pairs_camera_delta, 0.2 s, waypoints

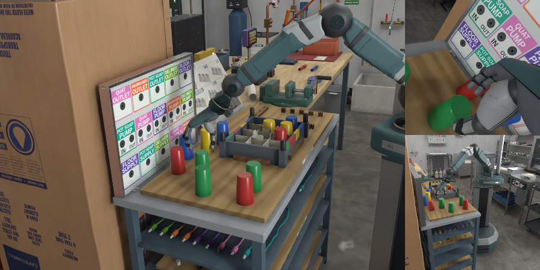R -6 37 1412, 5 93 37, -99 -2 17, 56, tips 15 11 124, 24 82 125, 6 82 126. Base. Camera 689, -5 -93 -37

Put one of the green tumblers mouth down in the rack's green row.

position x=+1 y=+12 z=+5 rotation rx=-0.1 ry=-0.1 rz=+0.0 thumb thumb_x=+0 thumb_y=+0 thumb_z=+0 index index_x=+0 index_y=+0 index_z=+0 middle middle_x=+0 middle_y=+0 middle_z=+0 | base forward=+0 left=+0 turn_left=+0.0
